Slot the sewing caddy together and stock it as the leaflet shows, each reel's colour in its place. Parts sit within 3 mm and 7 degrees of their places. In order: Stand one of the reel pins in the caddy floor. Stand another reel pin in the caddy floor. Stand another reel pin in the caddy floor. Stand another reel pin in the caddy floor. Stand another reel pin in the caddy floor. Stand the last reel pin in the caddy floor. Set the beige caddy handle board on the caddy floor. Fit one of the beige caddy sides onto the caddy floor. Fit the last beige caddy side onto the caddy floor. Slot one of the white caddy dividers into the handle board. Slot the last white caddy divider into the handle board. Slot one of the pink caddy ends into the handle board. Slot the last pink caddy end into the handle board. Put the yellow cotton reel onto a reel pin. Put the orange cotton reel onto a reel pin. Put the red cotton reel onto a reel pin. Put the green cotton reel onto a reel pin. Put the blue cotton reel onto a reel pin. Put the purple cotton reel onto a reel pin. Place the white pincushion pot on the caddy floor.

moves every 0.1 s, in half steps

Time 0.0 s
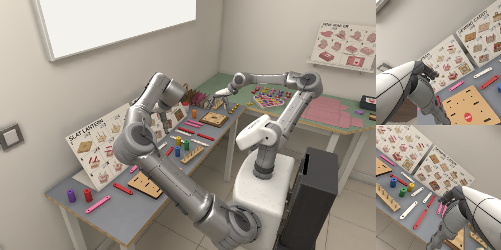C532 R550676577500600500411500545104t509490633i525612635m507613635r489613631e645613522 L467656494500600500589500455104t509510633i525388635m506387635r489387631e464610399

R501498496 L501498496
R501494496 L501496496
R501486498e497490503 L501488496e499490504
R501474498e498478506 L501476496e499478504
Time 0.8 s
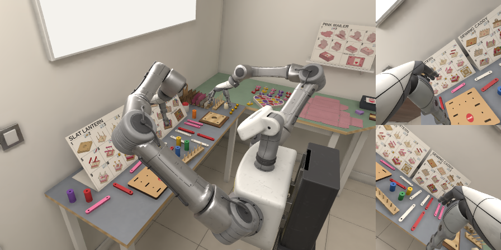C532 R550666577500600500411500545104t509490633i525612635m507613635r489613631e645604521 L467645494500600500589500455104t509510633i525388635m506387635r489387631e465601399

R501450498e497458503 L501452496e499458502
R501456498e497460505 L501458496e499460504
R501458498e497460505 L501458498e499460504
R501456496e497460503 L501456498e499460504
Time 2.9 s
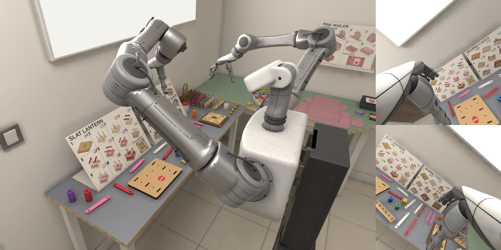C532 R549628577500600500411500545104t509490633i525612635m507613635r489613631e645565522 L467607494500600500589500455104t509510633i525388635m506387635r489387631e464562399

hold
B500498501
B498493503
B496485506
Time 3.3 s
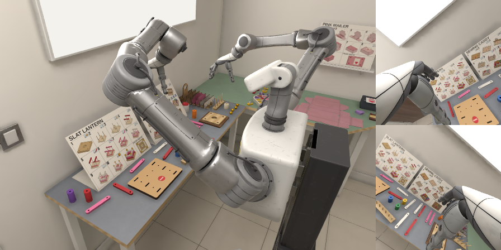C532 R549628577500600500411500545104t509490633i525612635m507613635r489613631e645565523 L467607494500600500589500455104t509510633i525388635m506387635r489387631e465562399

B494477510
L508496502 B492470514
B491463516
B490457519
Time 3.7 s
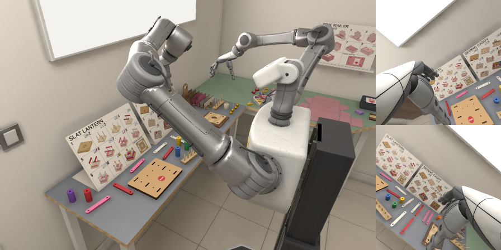C532 R552628586500600500409500541104t509490633i525612635m507613635r489613631e650565535 L473607500500600500591500458104t509510633i525388635m506387635r489387631e474562405

B488452521
B487448523
B487444525
B486441527
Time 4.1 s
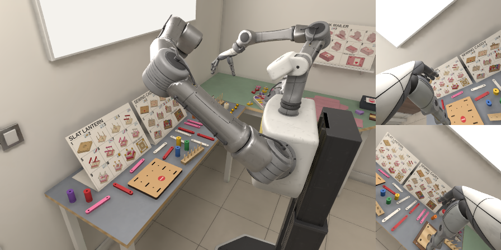C532 R554628599500600500407500536104t509490633i525612635m507613635r489613631e655565557 L481607509500600500593500464104t509510633i525388635m506387635r489387631e490562415

B485440527
B485439527
B486440526
B486441526
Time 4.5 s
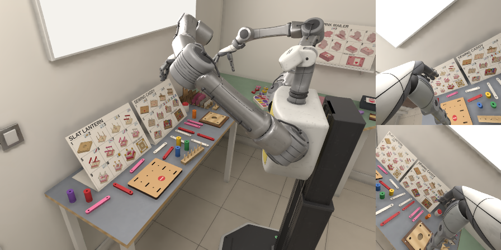C532 R557628620500600500404500527104t509490633i525612635m507613635r489613631e660565584 L492607523500600500596500473104t509510633i525388635m506387635r489387631e507562428

B487444525
B487448523
B488453521
B490458519
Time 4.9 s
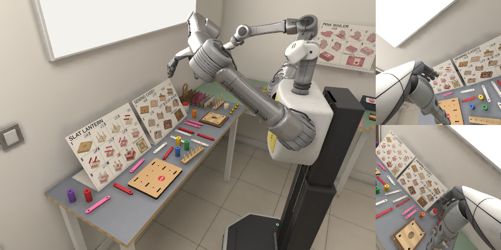C532 R557628634500600500402500521104t509490633i525612635m507613635r489613631e663565607 L498607533500600500598500479104t509510633i525388635m506387635r489387631e521562441

B491464516
B492470513
B494478510
B497486506
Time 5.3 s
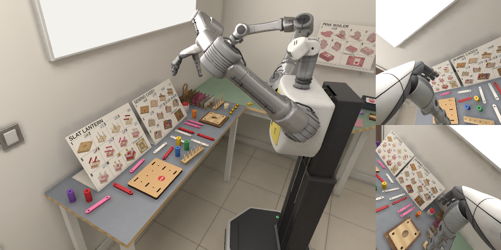C532 R557628645500600500401500516104t509490633i525612635m507613635r489613631e664565621 L503607541500600500599500484104t509510633i525388635m506387635r489387631e529562449

B499494503
hold
hold
hold
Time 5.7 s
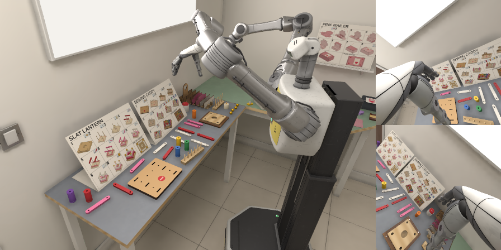C532 R556628645500600500401500516104t509490633i525612635m507613635r489613631e664565622 L503607541500600500599500484104t509510633i525388635m506387635r489387631e530562449

hold
hold
hold
hold
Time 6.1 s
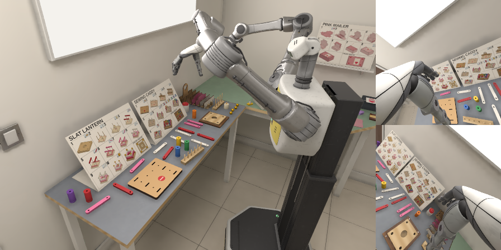C532 R556628646500600500401500516104t509490633i525612635m507613635r489613631e664565623 L503607542500600500599500484104t509510633i525388635m506387635r489387631e530562450

hold
hold
Li498500500m499513500r500505501
Li495500500m499542489r499529498
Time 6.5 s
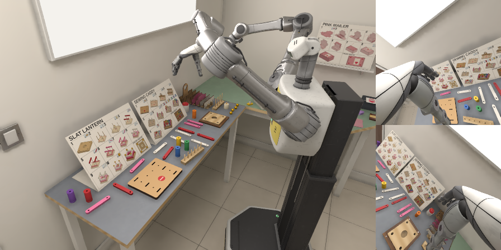C532 R556628646500600500401500516104t509490633i525612635m507613635r489613631e664565623 L503607542500600500599500484104t509510633i524387635m506391635r489388632e530562450

R502498499 Li493500500m500559463r499563474
Li494500500m501546449r500560447
Lm502520460r506532450
Lm501504482r501505471
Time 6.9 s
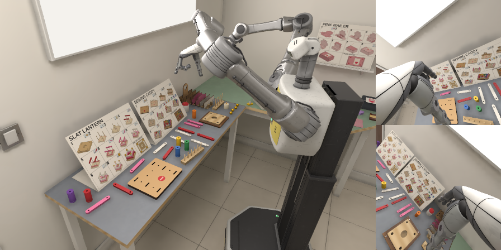C532 R556628646500600500401500516104t509490633i525612635m507613635r489613631e664565623 L503607542500600500599500484074t509510633i517388634m507452585r489457583e530562450

Lr500500490
Lm500500499r500500495
hold
Lr500500498
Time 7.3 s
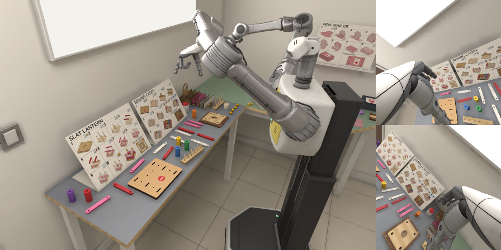C532 R556628646500600500401500516104t509490633i525612635m507613635r489613631e664565623 L503607542500600500599500484074t509510633i517388634m507453581r489457573e530562450

hold
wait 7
L502524492500502500500t501495501i500508501
L502554486500506500500t501491501i499511501
L499580481500508500500t502489501i500512501
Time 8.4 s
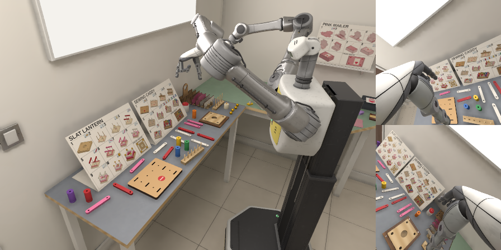C532 R556628646500600500401500516104t509490633i525612635m507613635r489613631e664565623 L503611541500600499599500483068t509507634i517393635m507453581r489457571e528564448

L496596476500510500500t502490500i500511499
L498604475502512501500t502491499i500511496
L500604475502512501500t502491495i500510492
L500604475500510500500t502491492i500509490
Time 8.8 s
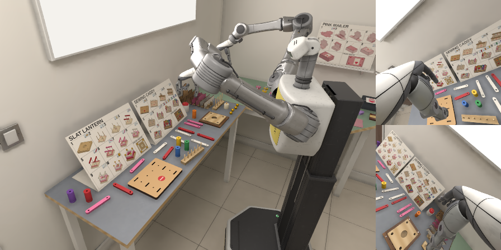C532 R556628646500600500401500516104t509490633i525612635m507613635r489613631e664565623 L502635536500600500597500474043t512491633i516411631m507453581r489457571e522574442

L500604477500510500500t502491490i500509492
L500604477501510498500t502491493i500509497
L498604477501510498500t502490496i501510499
L498606475500510500500t501492498i501510500e480552489
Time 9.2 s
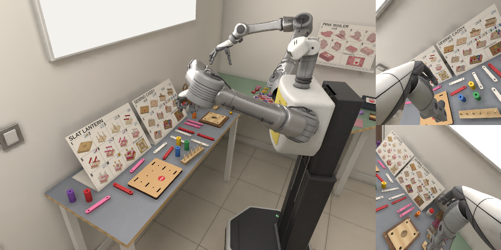C532 R556628646500600500401500516104t509490633i525612635m507613635r489613631e664565623 L502655532500600500595500468028t514481623i517422624m507453581r489457571e516586438

L500604477500512500500t501494500i501505500
L500602477500512500500t501496500i501505500
L500604477502510501500t501495500i501504500
L498604477502510501500t501496500i500504500
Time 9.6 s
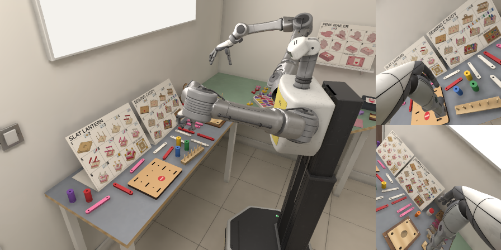C532 R556628646500600500401500516104t509490633i525612635m507613635r489613631e664565623 L501682527500600500591500459014t516472622i518431624m507453580r489457571e512598436

L500604477500512500500t501495500
L499602479499510502500t501495500
L499598479501510502500t500498499i500503499
L500580484502508501500t500496499i501506498m500500498r500500498
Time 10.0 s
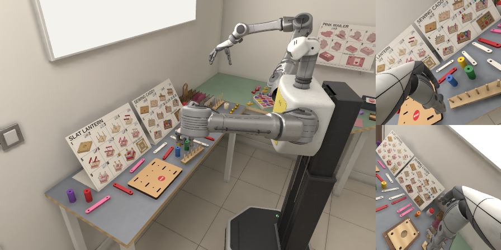C532 R556628646500600500401500516104t509490633i525612635m507613635r489613631e664565623 L500704523500600500587500451008t517467622i518433624m507453580r489457571e510613434

L501558488500506500500t500499500i500499500m499500500r499500500
L502530494i500498501m500500501r500500501
L501508496m500500501r500500501
hold
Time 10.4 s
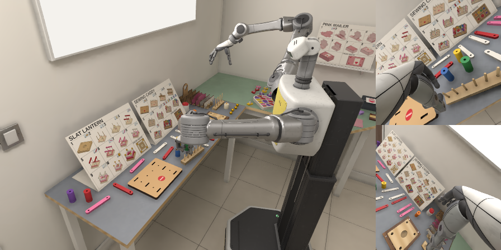C532 R556628646500600500401500516104t509490633i525612635m507613635r489613631e664565623 L500713522500600500586500449007t517466622i519433624m507453580r489457571e510619433

hold
hold
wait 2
L502496499
hold
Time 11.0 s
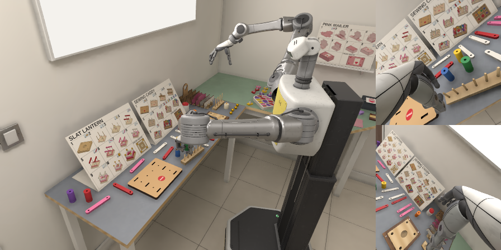C532 R556628646500600500401500516104t509490633i525612635m507613635r489613631e664565623 L500712522500600500586500449007t517466622i519433624m507453580r489457571e510619433

hold
L501498496
hold
L501502498
L502516499
